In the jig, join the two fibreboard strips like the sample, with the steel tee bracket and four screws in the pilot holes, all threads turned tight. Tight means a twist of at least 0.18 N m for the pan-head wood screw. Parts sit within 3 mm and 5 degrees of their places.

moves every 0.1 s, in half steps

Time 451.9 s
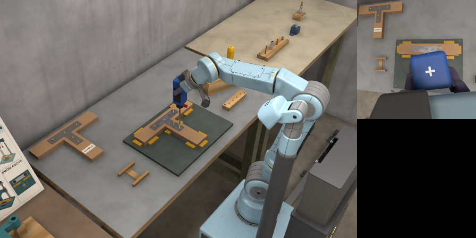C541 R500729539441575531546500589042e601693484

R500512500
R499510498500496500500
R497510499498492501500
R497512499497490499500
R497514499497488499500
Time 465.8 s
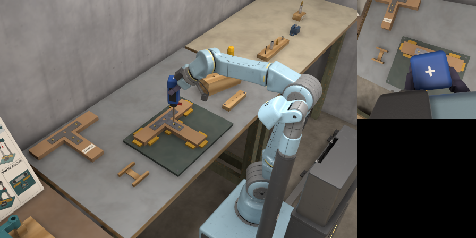C541 R496732542434574512517500599042e597692491

hold
R501486506500504500500
R498472517500510500500
R494466545500522500500
R490470571500534500500
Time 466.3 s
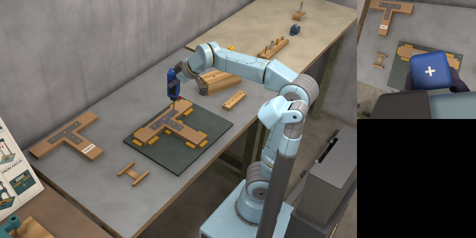C541 R495726549436575519529500596042e594692491

R489486580500536500500
R492504570500530500500
R496514549503518501500
R500514523503508501500
R501508509
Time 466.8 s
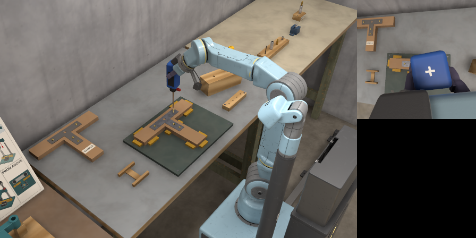C541 R494728562441574531546500589042e585691492

R500504504
R501500502500500500500
hold
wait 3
R500504500
R502508499
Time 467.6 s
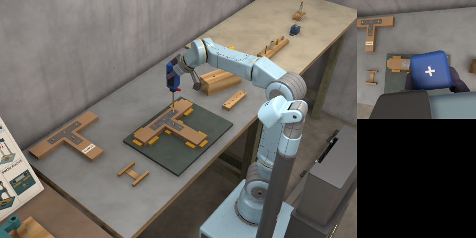C541 R494729563441574531546500589042e585691493

R502510499
R502510499499500498500
R499510498497496499500
R497510499497492499500
R497512499497490499500
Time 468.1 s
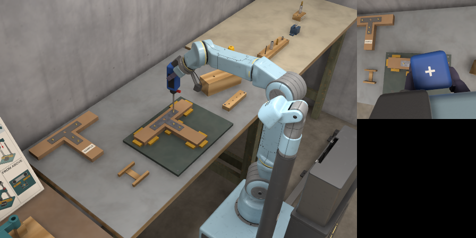C541 R494730563440575529543500590042e584691493

R498512497497490499500
R499512498497488502500
R499510498497488502500
R497512499497494499500
hold
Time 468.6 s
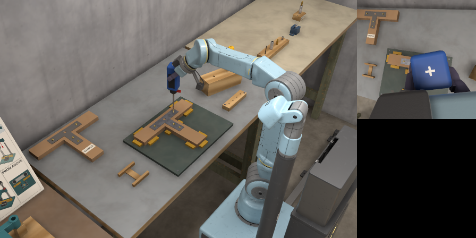C541 R494730562438575523535500594042e584691493

R497512499
hold
hold
hold
hold
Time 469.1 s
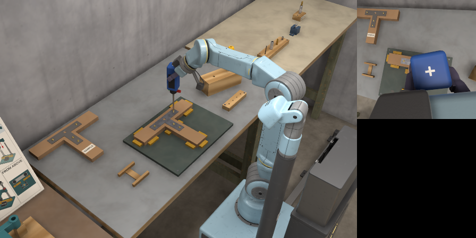C541 R494731562437575523534500594042e584691493

R497514499
hold
hold
hold
R497514502
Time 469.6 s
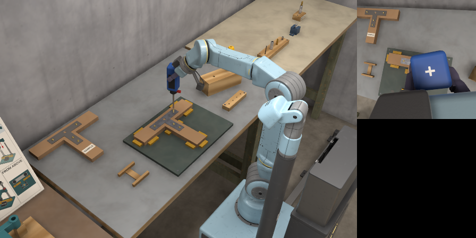C541 R495731562437574523533499594042e584691493

hold
hold
hold
hold
R497512499
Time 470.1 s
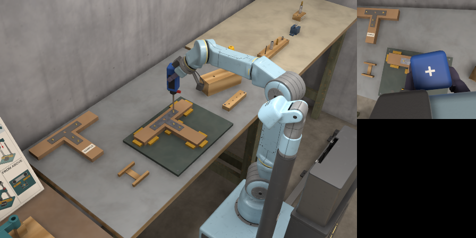C541 R494731562437575522533500594042e584691493

R497512499
hold
R497514502
hold
hold
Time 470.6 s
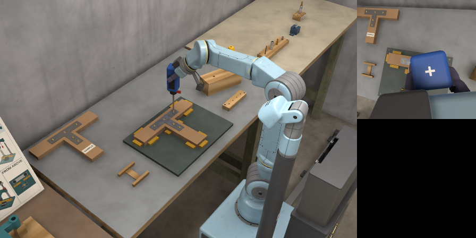C541 R494732562437575523533500594042e584691493

hold
R497514499
hold
hold
R497514502
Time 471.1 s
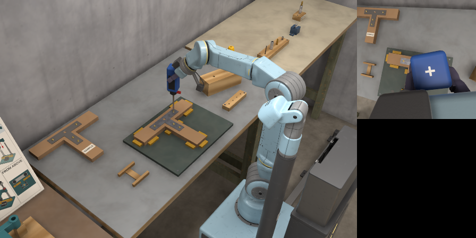C541 R494732562437575523533499594042e584691493

hold
R497514502
hold
R497514499
R497514499
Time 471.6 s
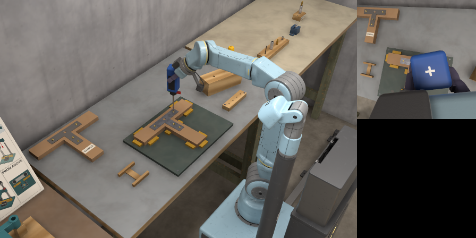C541 R495732562437575523533500594042e584691493

R496516500
hold
R497516502
hold
hold
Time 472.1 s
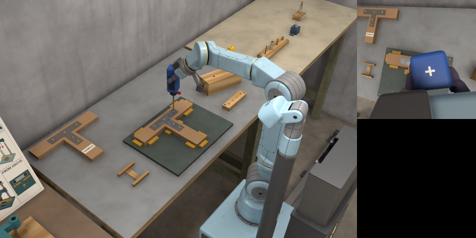C541 R494733562437575523534500594042e584691493

R497514499
hold
hold
hold
hold
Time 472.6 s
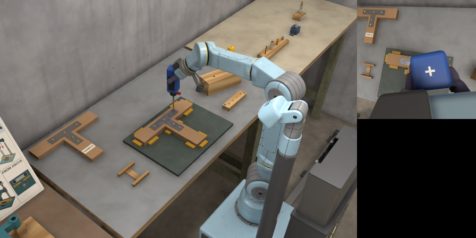C541 R495733562437575523534500594042e584691493

hold
hold
R497506499
R500502500500504500500
R502500499500494500500
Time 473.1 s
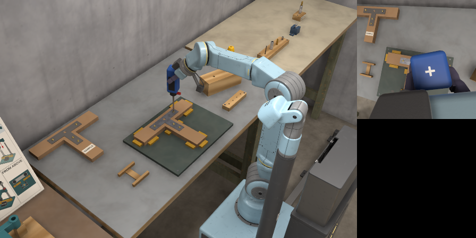C541 R494733562437575522532499595042e584691493

R503498498500484500500
R504496495500480500500
R502494496500482500500
R503492498500488500500
R502492499500492500500
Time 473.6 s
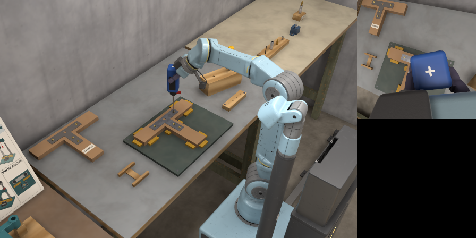C541 R495732561435575512518500598042e583691494

R502494499500494500500
hold
hold
hold
R506480506500502500500
R513462518500506500500
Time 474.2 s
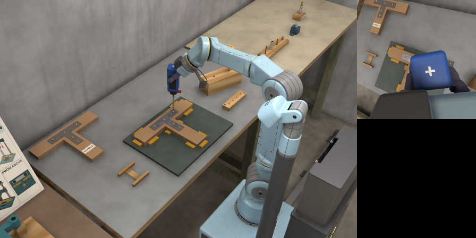C541 R496730562435575511517500599042e582691495

R532448546503520501500
R549450573503536501500
R567458595500548500500
R571478602500550500500
R575490609500550500500
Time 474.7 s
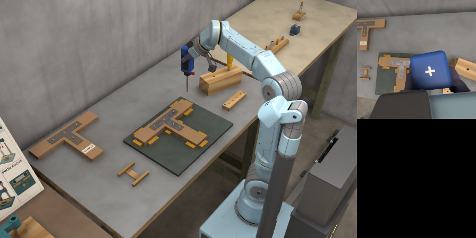C541 R510720581442575532548500587042e581691495

R577494608501552502500
R576500611500552500500
R576502606502550499500
R566504594502540499500
R556506572501526502500e455510533
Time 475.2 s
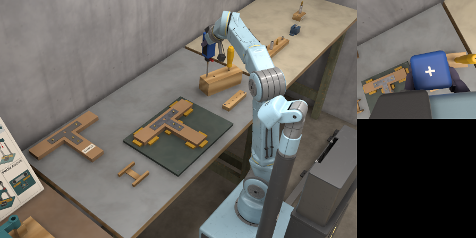C541 R531720609461575554581500558042e571692503

R538508550500514500500e467508526
R523508531e481506518
R513506515
R506502506
R503500501
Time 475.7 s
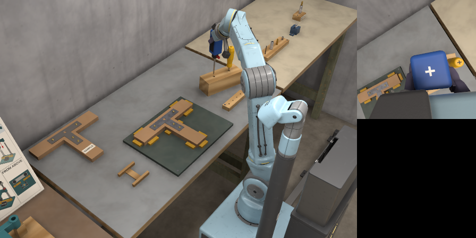C541 R537722617465575556585500553042e566694508

hold
hold
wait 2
R501506497
R501516495502500499500
R500526496
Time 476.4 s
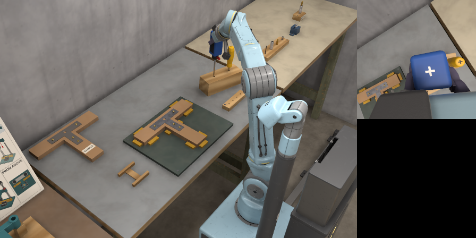C541 R538724616465574557585500553042e567694507

R501532497
R500548500
R500560500
R500552500
R502534499
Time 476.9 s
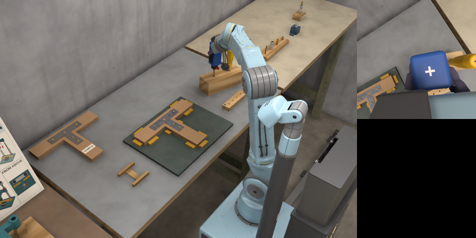C541 R537736616465574557585499553042e567694507

R502520499
R502512499
R501506497
hold
R500498500
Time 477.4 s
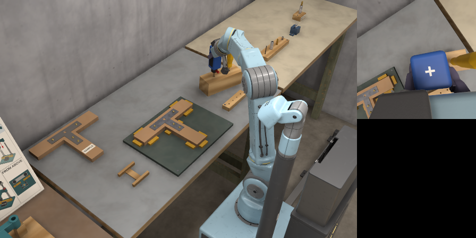C541 R538740616465574557585499553042e567694507

hold
R500500500500502500514
hold
hold
hold
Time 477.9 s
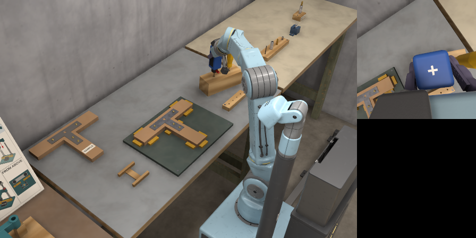C541 R538740616465574557585499552056e567694507

hold
R497500499
R497498495
R503484485
R513468474500500500516
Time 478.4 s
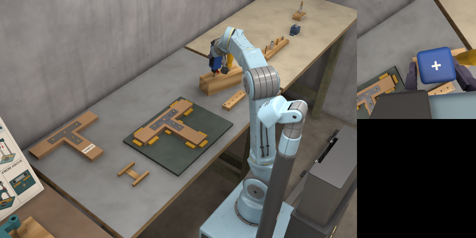C541 R538738614465574557585499552056e568693505

R522448462
R528434453
R532426451
R529426455
R521444465500498500500
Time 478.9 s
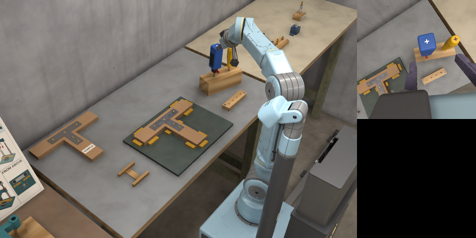C541 R545720602465574557585499552072e584691496

R513466479
R507486492
R501496497
hold
hold
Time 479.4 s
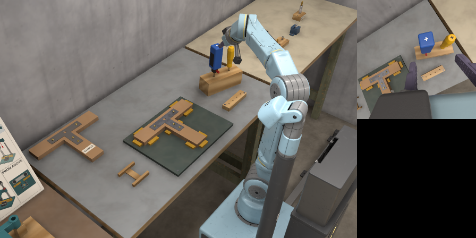C541 R546717600465574557585499553072e588691494

hold
hold
hold
hold
hold
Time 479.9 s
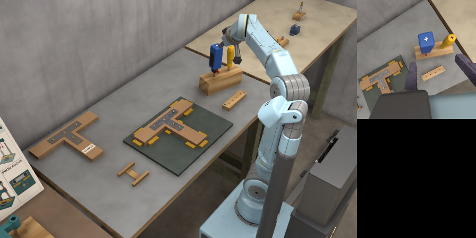C541 R546717600465574557585499553072e587691494

done
